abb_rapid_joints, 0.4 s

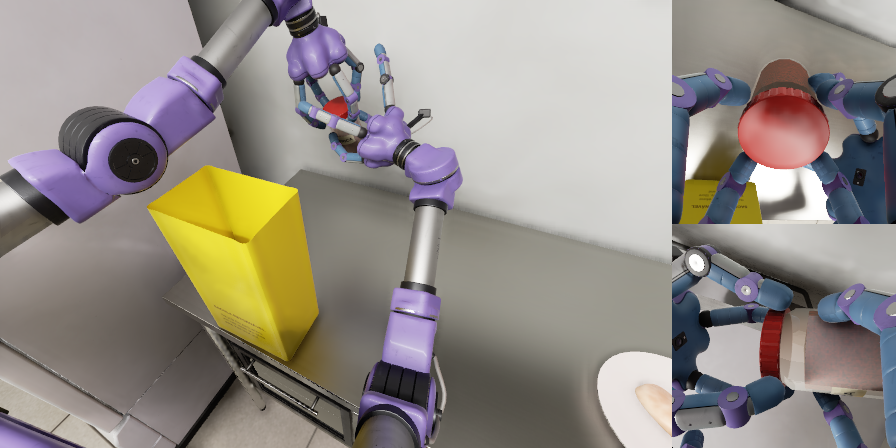R joints 36 6 85 -114 66 -50, 793 -87 368, 57 81 14, -30 36 -88, 187, tips 0 -148 155, 57 -5 179, -3 59 180, -139 0 161. L joints 91 -21 27 50 -122 -155, 801 -67 378, 25 -24 -94, 72 -60 35, 84, tips 0 52 179, 52 0 179, 0 -52 179, -52 0 179. Camera 110 -279 668, 70 24 -67, 28 -96 -6
T_ROB_R: MoveAbsJ [35.8,6.0,85.0,-113.7,66.3,-49.7], vmax, fine, tool0;
T_ROB_R: g_MoveTo 186.7;
T_ROB_R: Set_thumb [0.0,-147.7,154.9];
T_ROB_R: Set_index [56.9,-4.9,179.2];
T_ROB_R: Set_middle [-3.0,58.6,179.7];
T_ROB_R: Set_ring [-138.8,-0.1,161.4];
T_ROB_L: MoveAbsJ [90.7,-20.6,26.7,50.1,-122.1,-154.9], vmax, fine, tool0;
T_ROB_L: g_MoveTo 84.1;
T_ROB_L: Set_thumb [0.0,51.6,179.3];
T_ROB_L: Set_index [52.2,0.0,179.1];
T_ROB_L: Set_middle [0.0,-52.1,179.2];
T_ROB_L: Set_ring [-52.2,0.0,179.1];

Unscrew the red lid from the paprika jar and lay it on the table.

T_ROB_R: MoveAbsJ [35.8,6.0,85.0,-113.7,66.3,-49.8], vmax, fine, tool0;
T_ROB_R: g_MoveTo 171.6;
T_ROB_R: Set_thumb [0.0,-148.1,154.9];
T_ROB_R: Set_index [29.7,12.1,170.4];
T_ROB_R: Set_middle [14.1,28.2,169.7];
T_ROB_R: Set_ring [-138.7,-0.1,161.5];
T_ROB_L: MoveAbsJ [90.7,-20.6,26.8,50.1,-122.1,-154.9], vmax, fine, tool0;
T_ROB_L: g_MoveTo 56.6;
T_ROB_L: Set_thumb [0.0,32.1,173.2];
T_ROB_L: Set_index [25.8,0.6,171.0];
T_ROB_L: Set_middle [-0.1,-26.5,170.8];
T_ROB_L: Set_ring [-26.3,-0.1,171.0];
